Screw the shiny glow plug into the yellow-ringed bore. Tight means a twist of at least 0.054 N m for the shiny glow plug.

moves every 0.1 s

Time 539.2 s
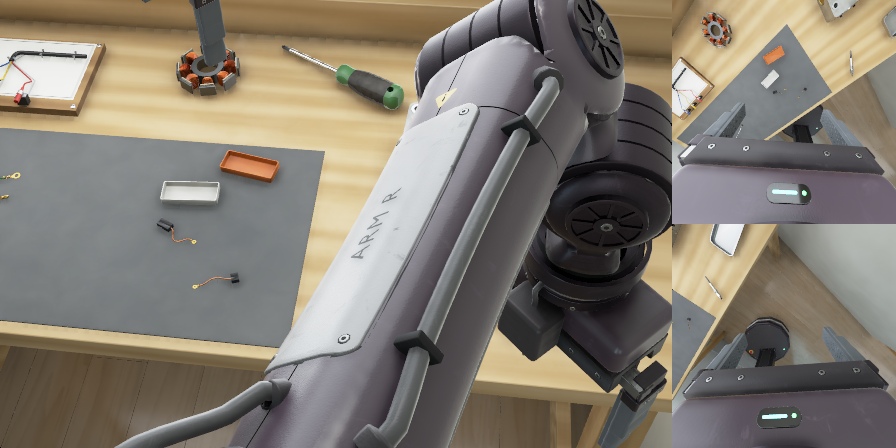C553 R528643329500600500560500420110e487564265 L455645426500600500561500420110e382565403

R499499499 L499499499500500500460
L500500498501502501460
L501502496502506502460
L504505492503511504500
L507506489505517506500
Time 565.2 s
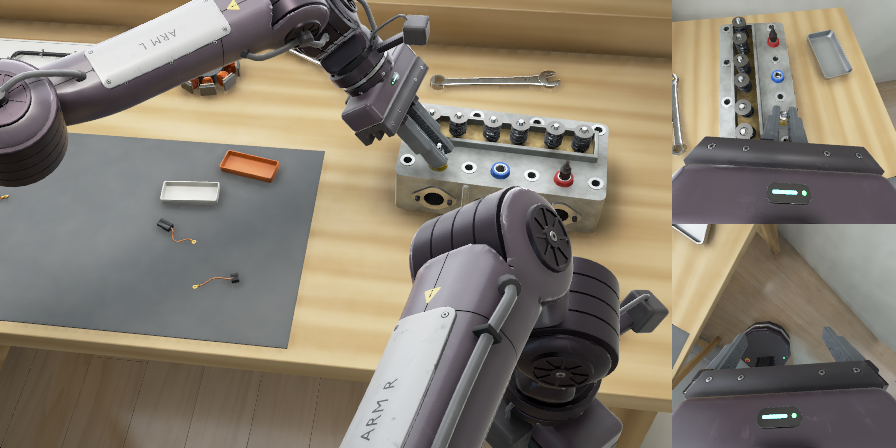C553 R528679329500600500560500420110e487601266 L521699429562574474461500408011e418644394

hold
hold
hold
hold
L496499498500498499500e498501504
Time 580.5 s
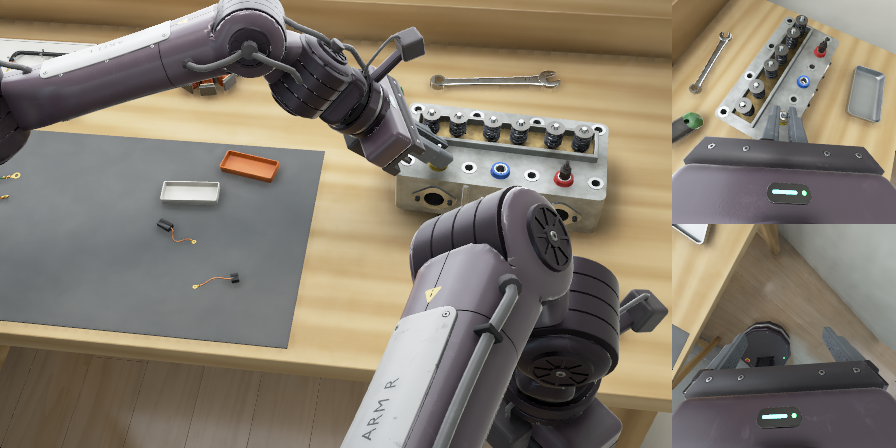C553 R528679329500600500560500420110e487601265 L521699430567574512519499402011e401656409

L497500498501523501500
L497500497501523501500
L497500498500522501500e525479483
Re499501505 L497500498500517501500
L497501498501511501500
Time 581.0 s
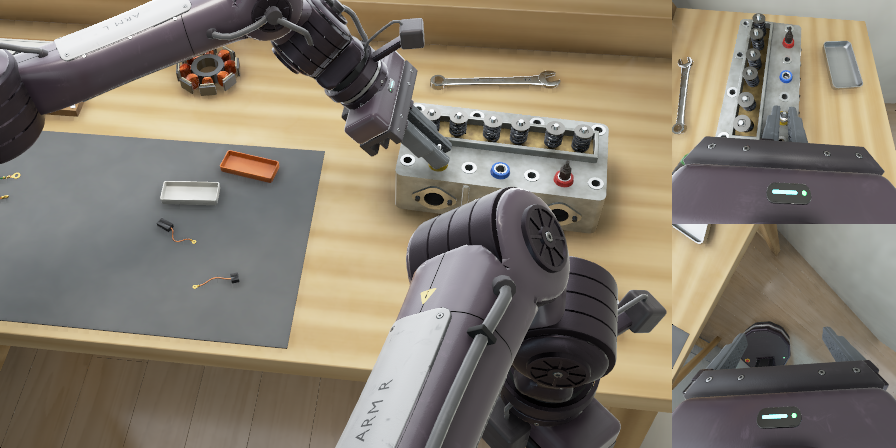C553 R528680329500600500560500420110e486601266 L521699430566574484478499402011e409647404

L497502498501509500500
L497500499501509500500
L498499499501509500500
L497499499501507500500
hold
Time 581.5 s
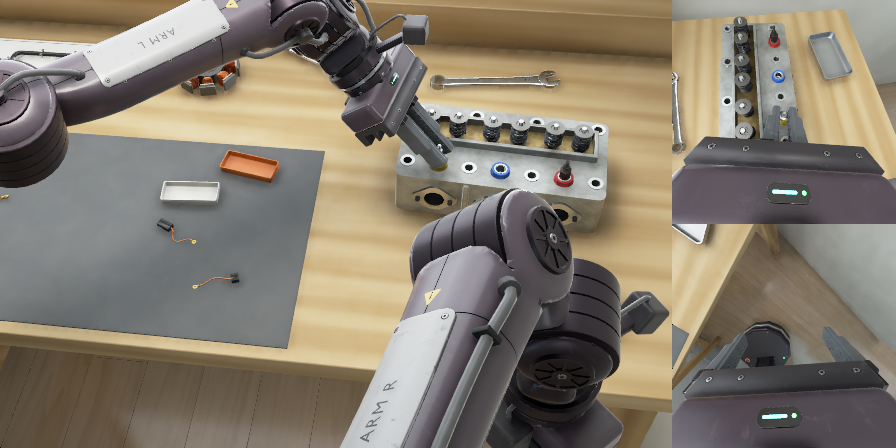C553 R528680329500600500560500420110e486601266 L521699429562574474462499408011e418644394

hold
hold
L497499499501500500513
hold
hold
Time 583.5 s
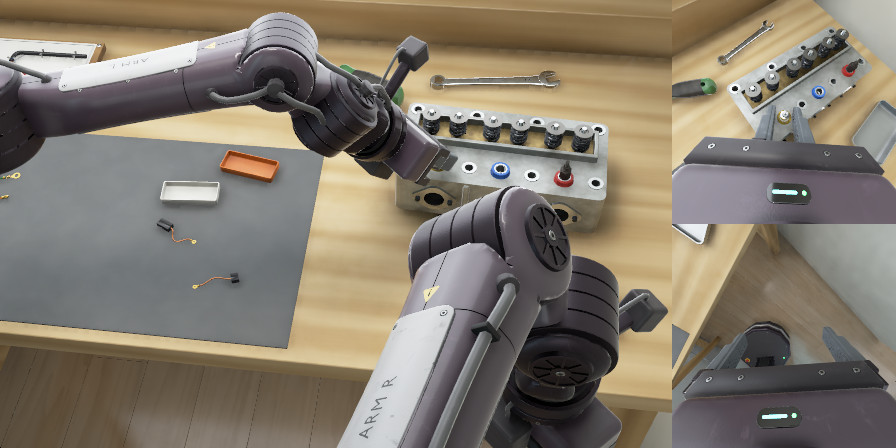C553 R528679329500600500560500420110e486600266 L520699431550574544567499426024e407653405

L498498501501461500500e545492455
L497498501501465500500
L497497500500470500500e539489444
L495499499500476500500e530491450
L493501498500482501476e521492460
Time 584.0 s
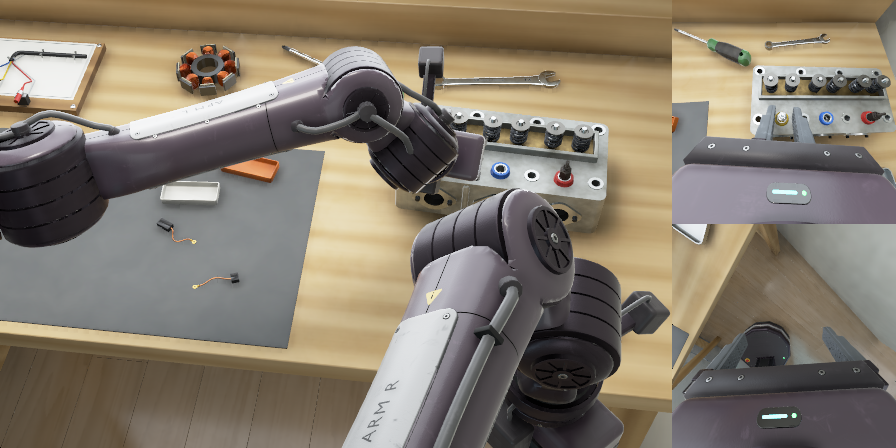C553 R529680329500600500560500420110e486600266 L520699432518574565597499474024e427648380

L494501499500490501500
hold
hold
L496499500
hold
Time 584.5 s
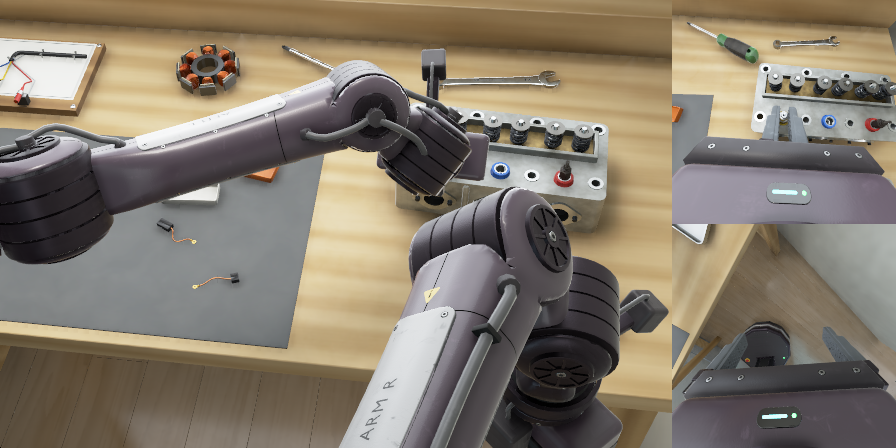C553 R528679329500600500560500420110e486600266 L519699432514574565598500480011e429646374

L497499499500501500500
L498499499500506500500e494509515
L498499499500513499500
L498499500500518499500
L498499499500521500500
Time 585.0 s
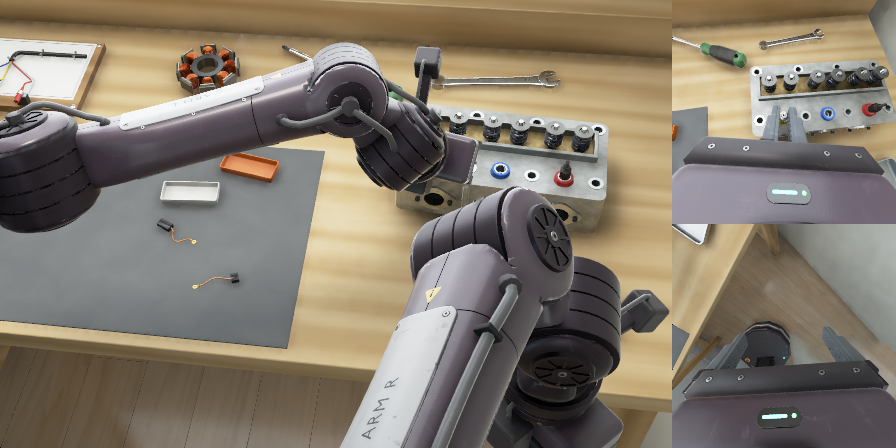C553 R529680329500600500560500420110e486600266 L520699432527574561591499460011e423651386

L498499499500523500500
L498499499501524500500
L498500498501524500500
L498500498500523500500
L498500498500523501500
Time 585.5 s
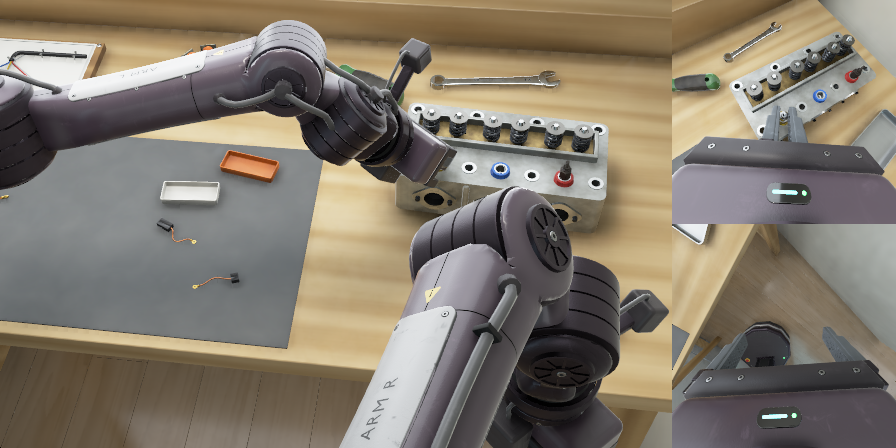C553 R528679329500600500560500420110e486600265 L520699431552574543565499424011e409655403

L498500498500523501500
L498499498500523500500
L498500498500524500500
L497500498501524501500
L497500498501523501500
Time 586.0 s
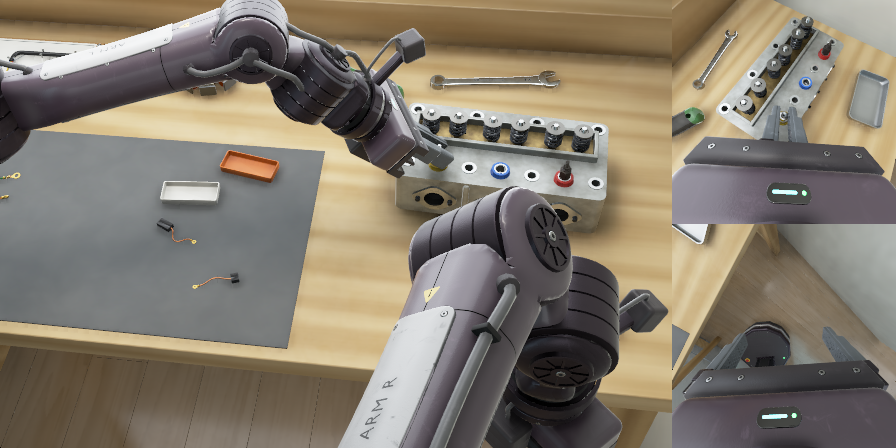C553 R528679329500600500560500420110e486600265 L521699430566574516525500403011e401656409

L497500498500523500500
L497500498500523500500
L497500498501523501500e515482490
L497501498501522501500
L497501498501518501500
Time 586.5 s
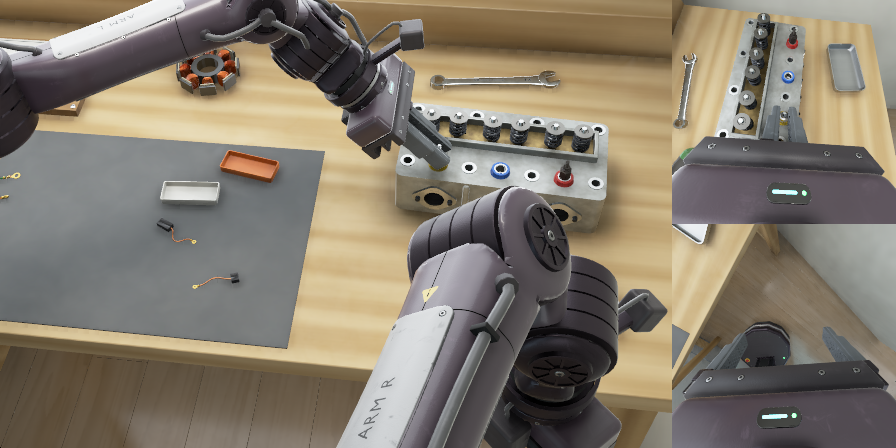C553 R528679329500600500560500420110e486600266 L521699430566574487482499402011e406649406

L497501498501514501500e531484473
L497502498501512500500
L497500499501510500500
L497499499501508500500
L497499499501506500500
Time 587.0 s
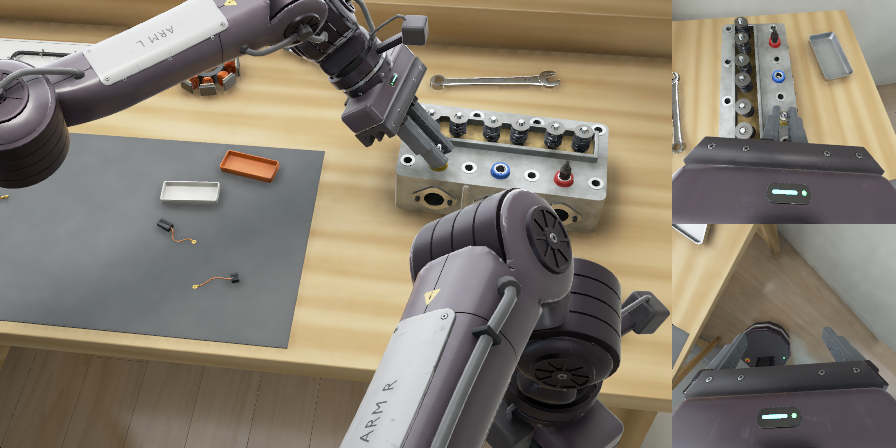C553 R529679329500600500560500420110e486601266 L521699429563574475463499407011e418644394

hold
hold
hold
L497499499501499500513
hold
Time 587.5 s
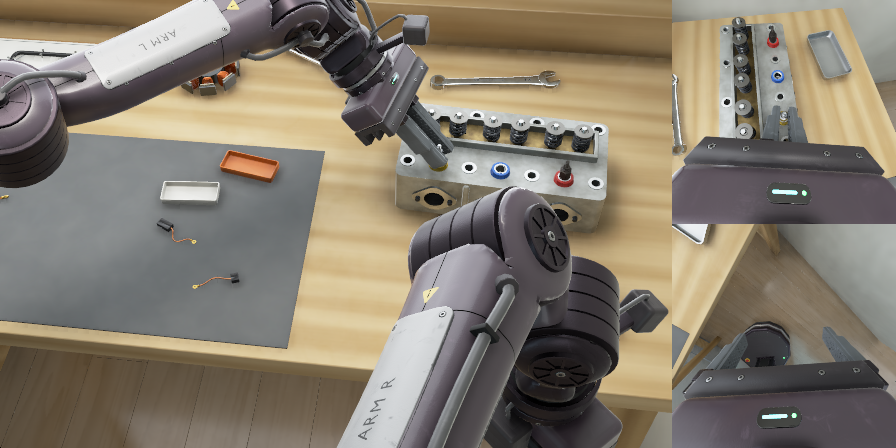C553 R528679329500600500560500420110e486601266 L521699429562574474461500408011e418644394

hold
hold
L497499499500500500500
hold
L496499497
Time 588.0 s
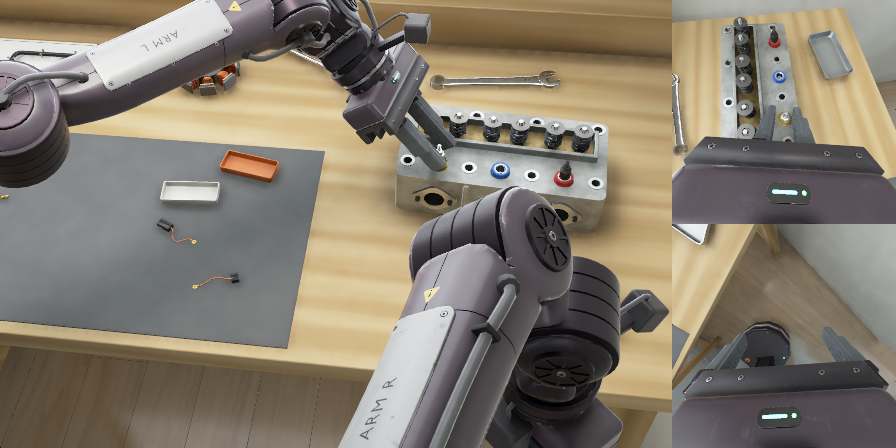C553 R529680329500600500560500420110e486601266 L521699430562574474461500408024e418644394

L496501498500495500500e491498509
L496502498500489500500e480500523
L496500498500486500500
L496499499500482500500
L497499500500476500500
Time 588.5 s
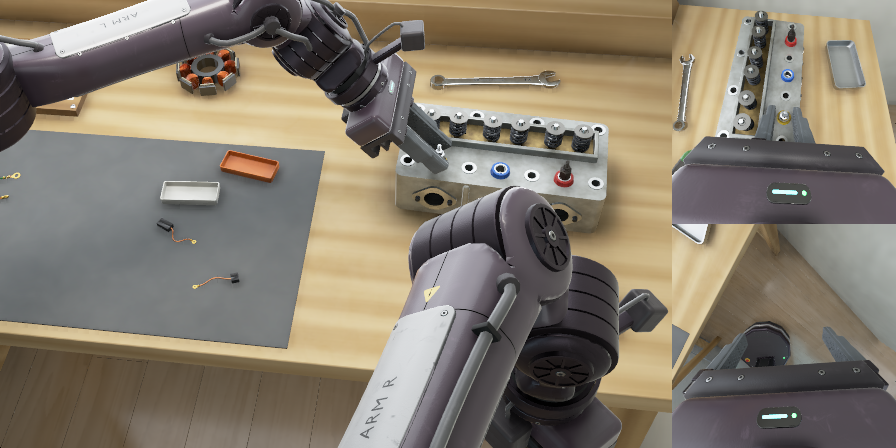C553 R528679329500600500561500420110e487600265 L521700430566574488482500402024e406647406

L498498500500471500500
L499498499500467500500
L499499500500463500500
L498499501500461500500
L498499501500461500500
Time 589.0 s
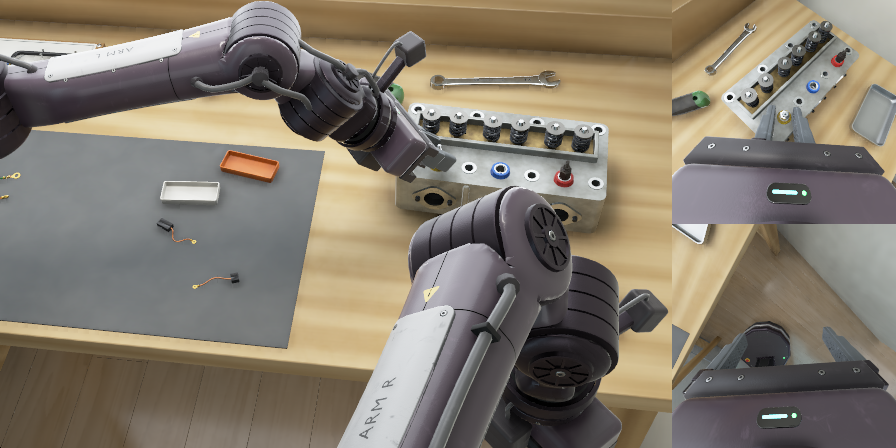C553 R528679329500600500560500420110e486600266 L520699431557574535553499415024e403652408

L498499501501461500500
L498499501501461500500
L498499500500464500500
L497498499500468500500
L495499499500475501500e532489447
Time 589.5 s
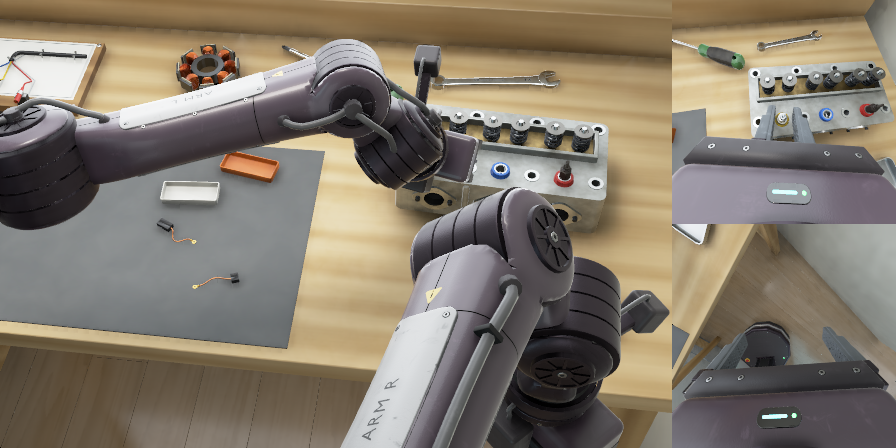C553 R529680329500600500560500420110e486600266 L520699432524574563594498466024e424649386

L494500499500481501476e521492458
L493502499500489501500
hold
hold
hold
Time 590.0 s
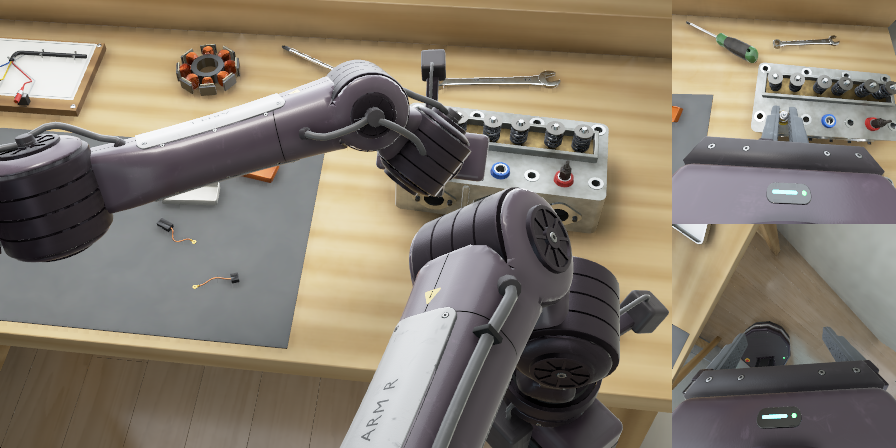C553 R528679329500600500560500420110e487600266 L519699432514575565598499480012e429647375

L498499500500505500500e496506509
L498499500500511500500e488513525
L498498500500517499500
L498499500500521499500
L498499499501523500500
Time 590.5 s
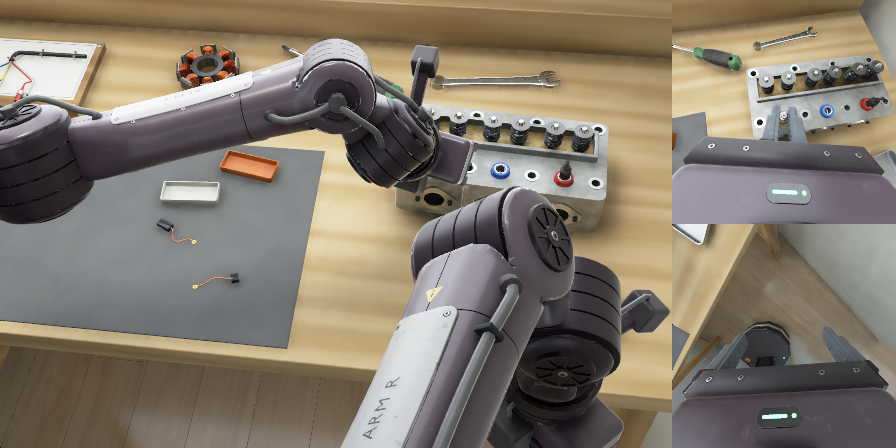C553 R529680329500600500560500420110e486600266 L520699432530574560590499457011e421653390

L498499498501523500500
L498499498500523501500
L498499498500524501500
L498499498500524500500
L498499498500523500500
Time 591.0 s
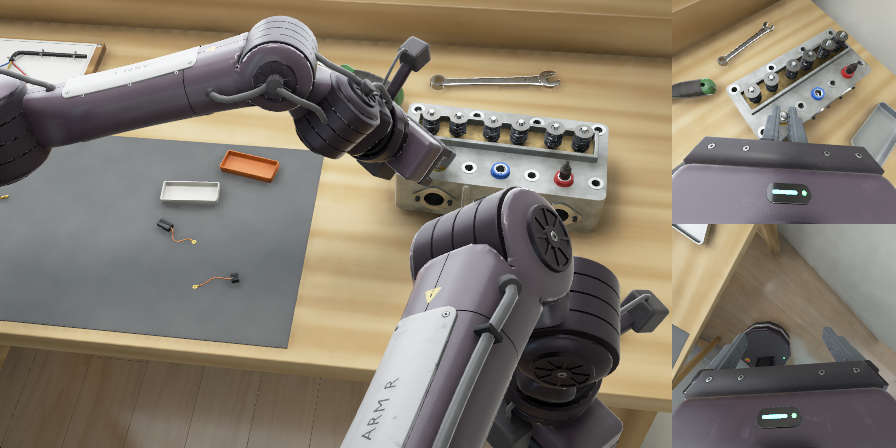C553 R528679329500600500560500420110e486600265 L521699431555574539559499419011e407656404

L497499498501523501500
L497499498501523501500
L497499498500523500500
L497499498500523500500
L497499498501523501500
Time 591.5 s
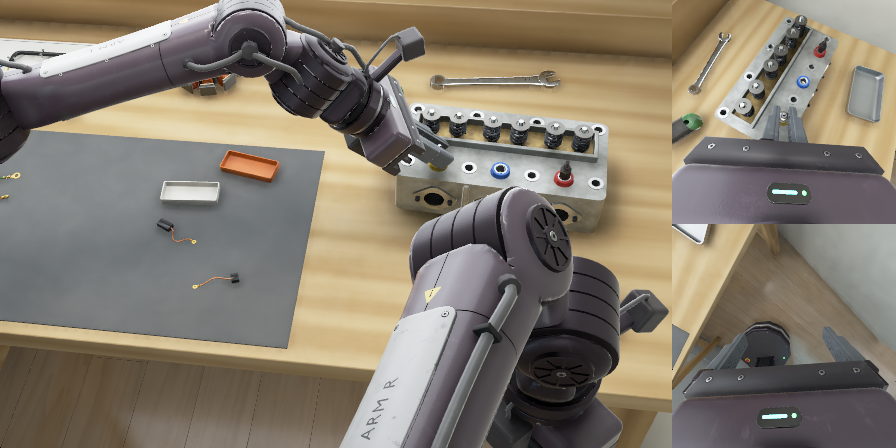C553 R528679329500600500560500420110e486600265 L521699430567574512518499402011e401656409

L497499498501524501500e508486496
L497500498501524501500
L496500498501523501500
L496500498501519500500
L496501498500514500500e528483476
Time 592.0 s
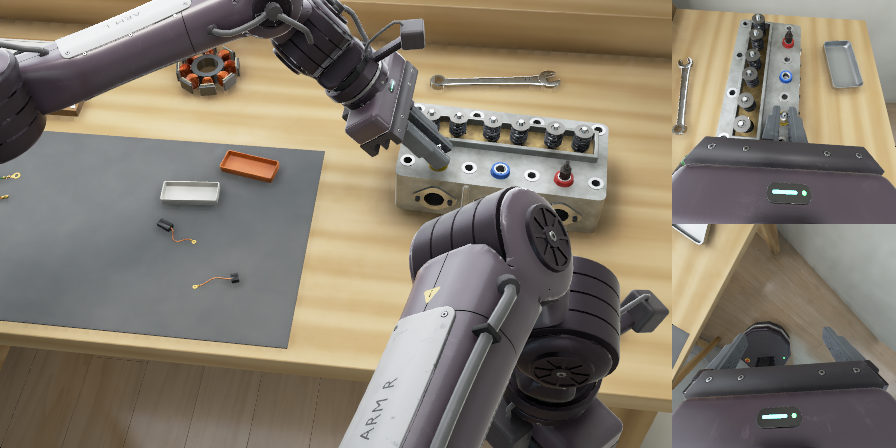C553 R528679329500600500560500420110e486601266 L521699430566574486480500402011e408649405

L496502498500511501500e532483469
L497500499501510500500e528491470
L497499499501509500500
L496499499501507500500
hold
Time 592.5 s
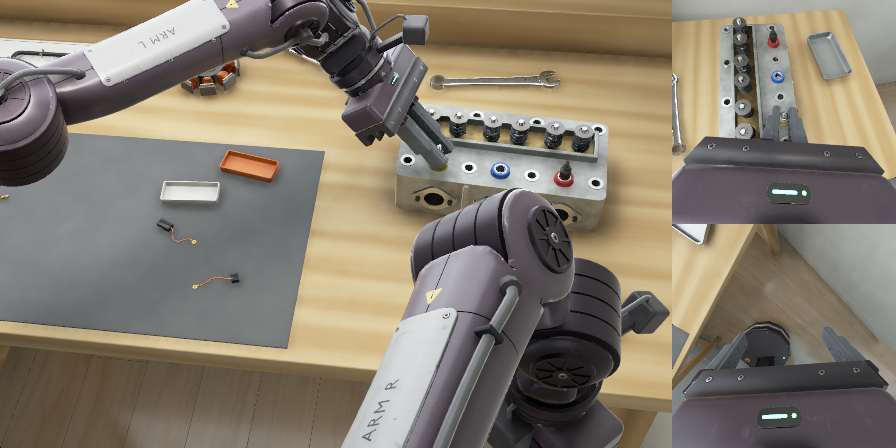C553 R529680329500600500560500420110e486600266 L521699429562574474462499408011e418644395

hold
L496499500501500500500
hold
hold
hold
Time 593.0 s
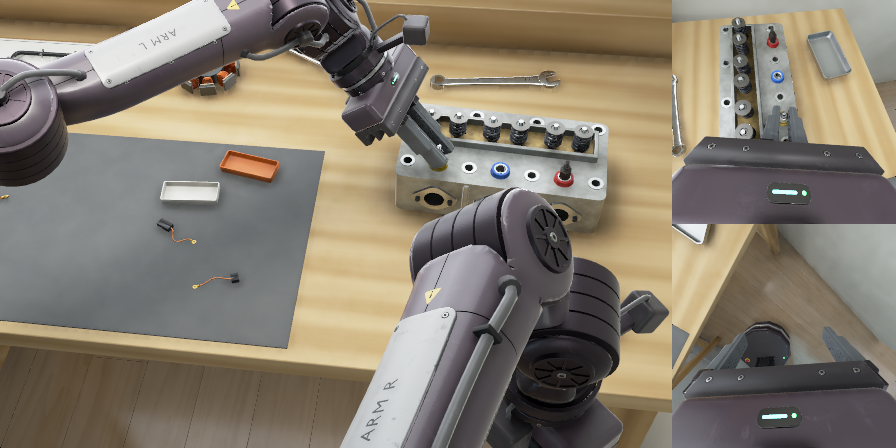C553 R528679329500600500560500420110e486600266 L521699429562574473461499408011e418644394

L497499500501500500513
hold
hold
hold
hold
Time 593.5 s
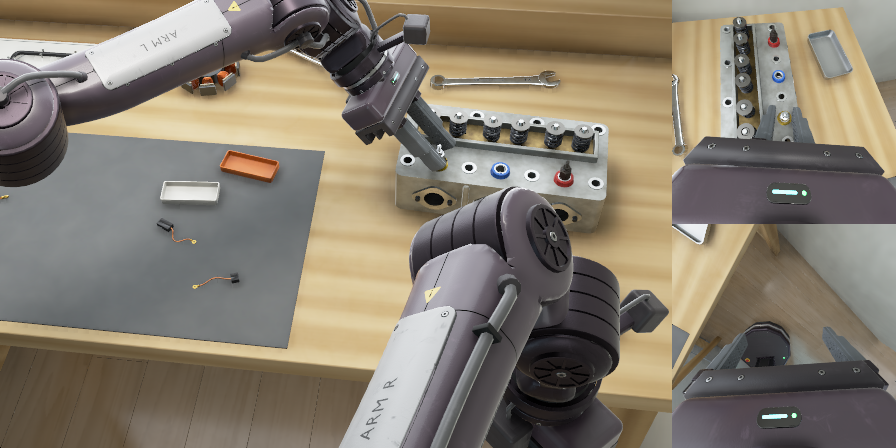C553 R528680329500600500560500420110e487600266 L521699430562574474461500408024e418644394

L496499498
L496500497500496500500e495500506
L497501497499490500500e485501518
L497501497500487500500
L496500498500484500500
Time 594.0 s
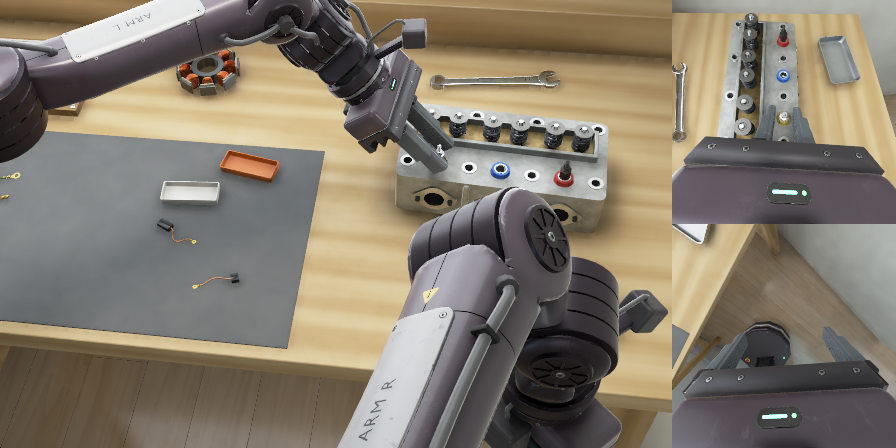C553 R528679329500600500560500420110e486601266 L521700430565574484476500403024e411644402

L497499500500478500500
L498498500500472500500
L498498499500468500500
L499498500500464500500
L499499501500462500500
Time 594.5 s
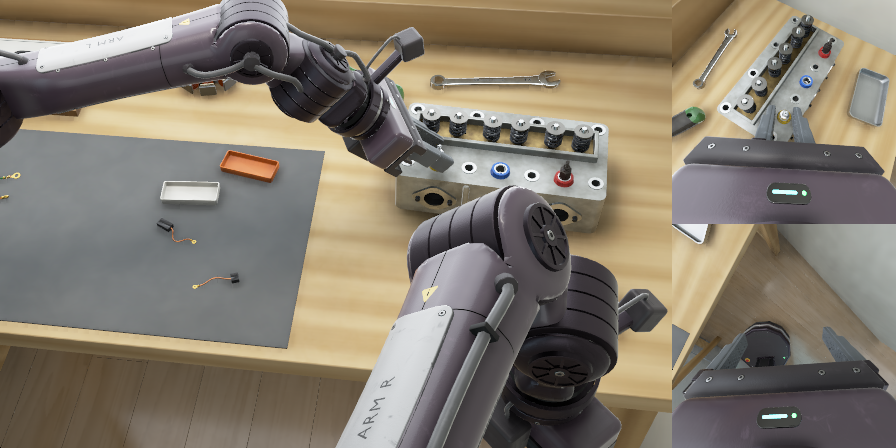C553 R528679329500600500560500420110e486601266 L520699431564574518528499404024e401652410

L499500501500461500500
L498500501500460500500
L497499501501461500500
L497498501501464501500
L498497500500467500500
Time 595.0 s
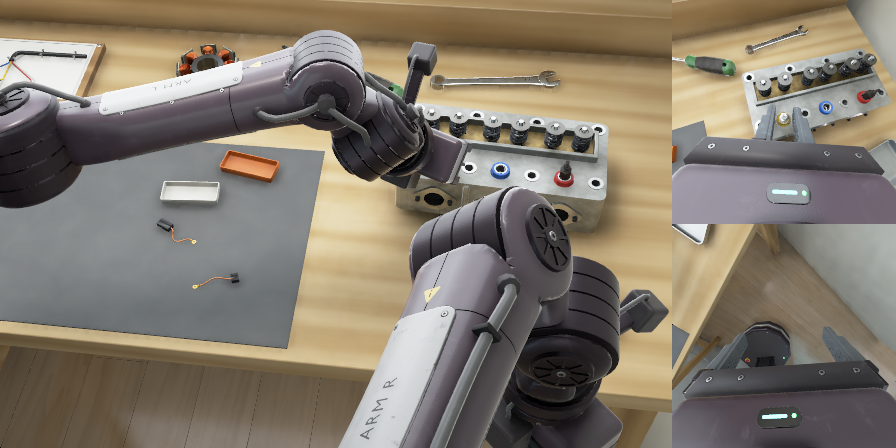C553 R528679329500600500560500420110e486601266 L520699432532574559588499453024e418651394

L496499499500472500500e535489445
L495500499500479501500e524492455
L494502499500487501476e514494469
L493502499
L495500499500499500500
